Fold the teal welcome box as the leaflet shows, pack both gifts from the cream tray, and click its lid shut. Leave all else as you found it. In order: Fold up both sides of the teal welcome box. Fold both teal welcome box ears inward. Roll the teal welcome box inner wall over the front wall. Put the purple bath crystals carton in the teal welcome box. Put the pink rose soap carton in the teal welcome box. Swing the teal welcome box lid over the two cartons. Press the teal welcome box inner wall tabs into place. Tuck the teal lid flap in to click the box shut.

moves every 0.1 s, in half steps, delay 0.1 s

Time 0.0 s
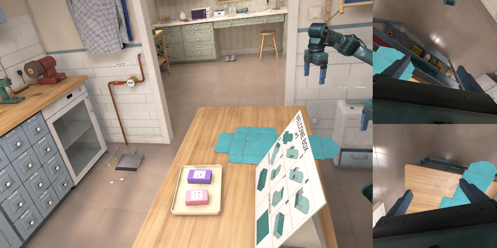C529 R628631546499600500516500401110e683610584 L646656454500600500515500401110e691631401

hold
R500496500 L500496500
R500484500e500484500 L500484500e500484500
R500468500e500468502 L500470500e500468500
R500456500e500456500 L500456500e500456500
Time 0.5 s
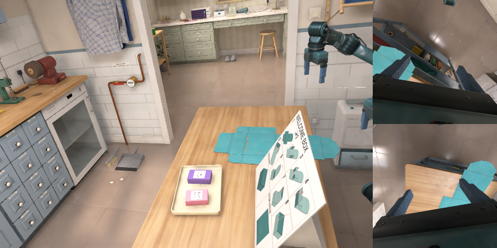C529 R628628545500600500516500401110e683609584 L646653454500600500515500401110e691630401

R500448500e500454496 L500448500e500452502
R500450500e500454496 L500450500e500454502
R500454500e500456498 L500454500e500456502
R500458500e500458500 L500458500e500458500
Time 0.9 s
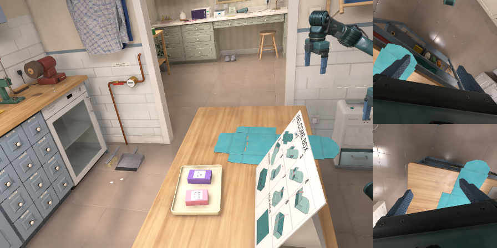C529 R628617546499600500516500401110e683599583 L646642454500600500515500401110e691620401

R500460500e500460500 L500458500e500458500
R500460500e500460500 L500460500e500460500
R500462500e500460500 L500462500e500462500
R500462500e500462502 L500464500e500462500
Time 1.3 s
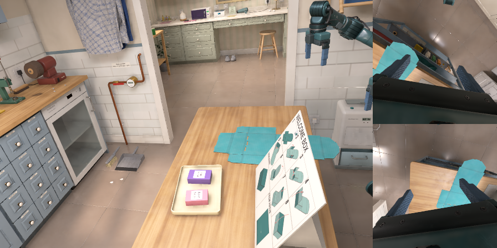C529 R628608546499600500516500401110e683590583 L646633454500600500515500401110e691611401

R500466500e500462504 L500466500e500462498
R500476500e500468506 L500476500e500470496
hold
hold
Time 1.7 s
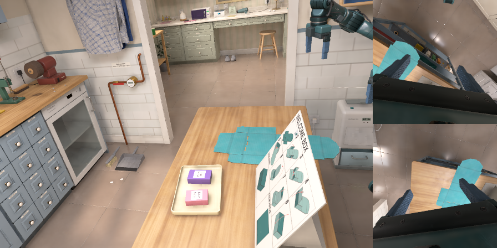C529 R629602545499600500516500401110e683582584 L646627454500600500515500401110e691603401

L500500500
hold
hold
hold
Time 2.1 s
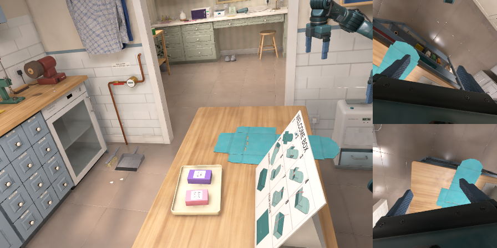C529 R628602546499600500516500401110e683581584 L646627454500600500515500401110e691603401

B500499500
B501496501
B501493502
B501491503
B501488504
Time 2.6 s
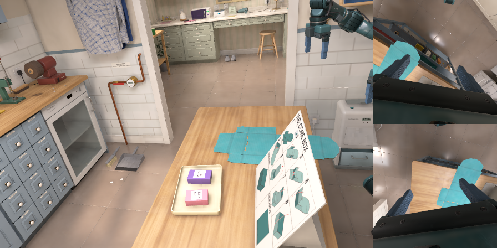C529 R628602547499600500516500401110e682581585 L646627455500600500516500401110e691603402

B502485504
B503483505
B503481505
B503479506
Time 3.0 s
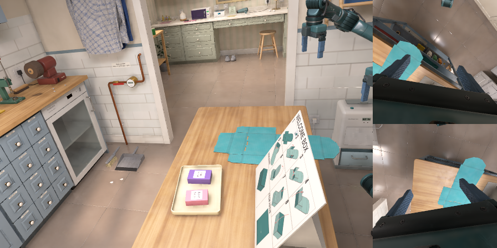C529 R626602550499600500517500401110e679581590 L645627459500600500517500401110e690603407

B503477507
B503475508
B504472508
B504471508
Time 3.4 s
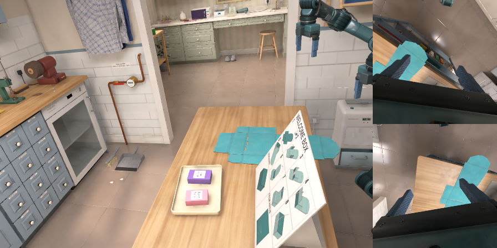C529 R621602557499600500519500402110e674581598 L643627466500600500519500402110e689603415

B504469509
B505468510
B505466510
B505464510
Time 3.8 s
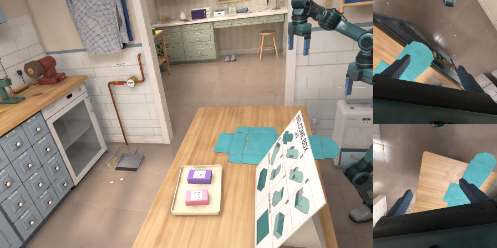C529 R616602567499600500522500402110e667581609 L639627476500600500522500402110e687603426

B505463510
B506462511
B506462511
B506461512
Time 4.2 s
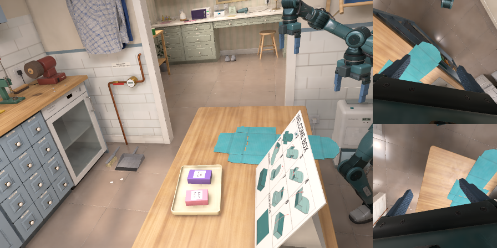C529 R608602577499600500525500403110e659581621 L635627488500600500525500403110e684603439

B505461512
B505460512
B506460511
B506460511
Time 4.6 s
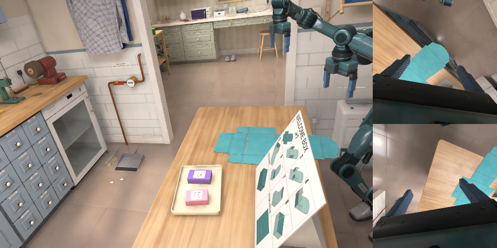C529 R600602588499600500528500404110e649581634 L630627500500600500528500404110e681603453

B506461511
B505461512
B505462512
B506462511
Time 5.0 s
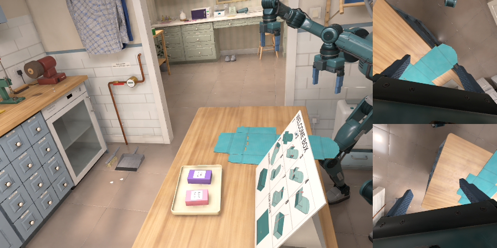C529 R592602598500600500531500405110e639581646 L625627510500600500531500405110e677603467

B506463511
B505463511
B505465510
B505466509
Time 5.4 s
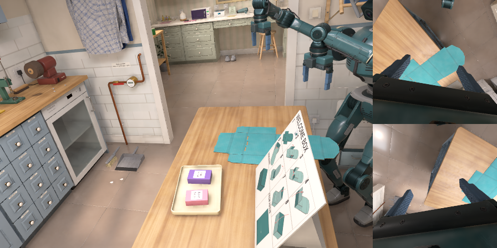C529 R583602609500600500535500406110e629581658 L619627523500600500535500406110e673603480

B504468509
B504470509
B504472509
B504473508
